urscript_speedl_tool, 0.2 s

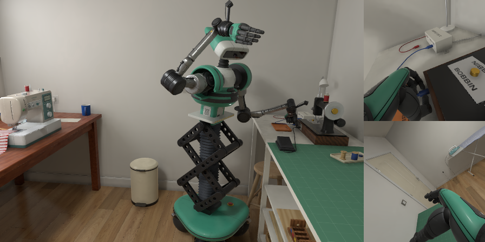R 315 -66 1207, 92 20 -34, -36 9 -93, 96, tips 15 -12 123, 21 106 124, 4 106 125, -13 107 122, -28 104 102. L 839 539 2018, 34 94 -2, -7 0 -100, 7, tips 17 -30 106, 18 -60 108, 7 -45 63, -10 -44 55, -22 -42 51. Base. Camera 555, 0 25 97, 100 -1 0

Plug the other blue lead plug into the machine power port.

speedl(in_tool([0.000, 0.000, 0.000, 0.00, 0.00, 0.00]), a=5) # right
rq_move(0) # right
set_thumb([0.000, 0.000, 0.000]) # right
set_index([0.000, 0.000, 0.000]) # right
set_middle([0.000, 0.000, 0.000]) # right
set_ring([0.000, 0.000, 0.000]) # right
set_little([0.000, 0.000, 0.000]) # right
speedl(in_tool([-0.020, -0.019, -0.078, 0.00, 0.00, 0.00]), a=5) # left
rq_move(202) # left
set_thumb([0.000, 0.019, 0.004]) # left
set_index([-0.003, -0.030, -0.001]) # left
set_middle([0.000, 0.008, 0.027]) # left
set_ring([0.000, 0.005, 0.015]) # left
set_little([-0.003, 0.001, 0.011]) # left
set_base([0.000, 0.000, 0.00])
